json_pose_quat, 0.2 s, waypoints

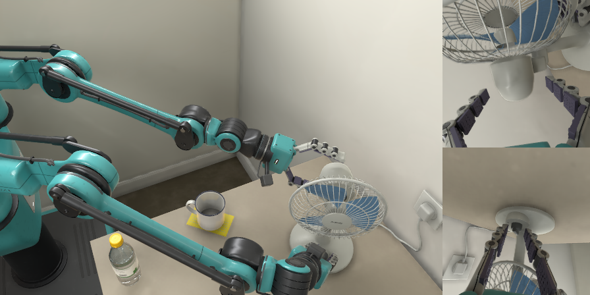R 773 -547 706, 63 38 -68, -52 86 0, 37. L 833 -442 860, 76 -61 -25, -21 13 -97, 116. Camera 377 -906 1590, 25 64 -73, 93 -37 -1
{"right": {"position": [0.773, -0.547, 0.706], "rotation": [0.387, -0.246, 0.882, 0.107], "gripper": 0.037}, "left": {"position": [0.833, -0.442, 0.860], "rotation": [0.258, -0.353, 0.706, -0.558], "gripper": 0.116}}

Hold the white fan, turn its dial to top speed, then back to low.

{"right": {"position": [0.773, -0.547, 0.705]}, "left": {"position": [0.834, -0.443, 0.859], "rotation": [0.258, -0.353, 0.705, -0.558]}}
